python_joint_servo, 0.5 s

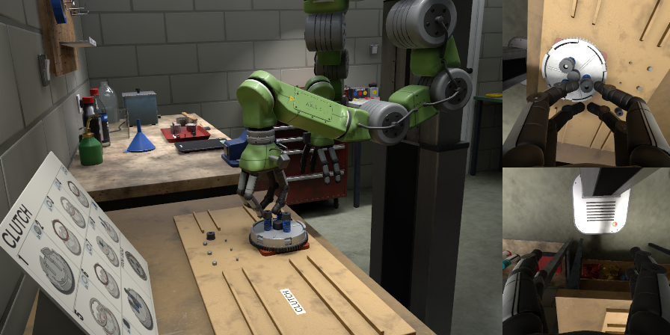R joints -48 -53 22 145 117 152 75, 149 -121 56, 0 0 -100, 0 100 0, 126, tips 18 -74 147, 18 74 147, -18 74 147, -18 -74 147. L joints -5 -24 80 57 60 -148 -106, 464 164 94, 0 0 -100, 99 16 0, 21, tips 18 18 147, 18 -19 147, -18 -9 144, -18 9 144. Torso joints 733. Base. Camera 820 993 430, -36 -90 -26, -92 38 -4
right.servo_j([-0.843, -0.925, 0.384, 2.534, 2.038, 2.648, 1.311])
right.gripper.move(0.126)
right.move_thumb(0.018, -0.074, 0.147)
right.move_index(0.018, 0.074, 0.147)
right.move_middle(-0.018, 0.074, 0.147)
right.move_ring(-0.018, -0.074, 0.147)
left.servo_j([-0.085, -0.426, 1.398, 0.994, 1.054, -2.585, -1.845])
left.gripper.move(0.021)
left.move_thumb(0.018, 0.018, 0.147)
left.move_index(0.018, -0.019, 0.147)
left.move_middle(-0.018, -0.009, 0.144)
left.move_ring(-0.018, 0.009, 0.144)
torso.move(0.733)
base.move(0.000, 0.000, 0.000)

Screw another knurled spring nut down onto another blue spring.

left.servo_j([-0.069, -0.430, 1.496, 0.847, 0.959, -2.465, -1.323])
left.gripper.move(0.024)
left.move_thumb(0.018, 0.020, 0.147)
left.move_index(0.018, -0.021, 0.147)
left.move_middle(-0.018, -0.019, 0.146)
left.move_ring(-0.018, 0.020, 0.146)
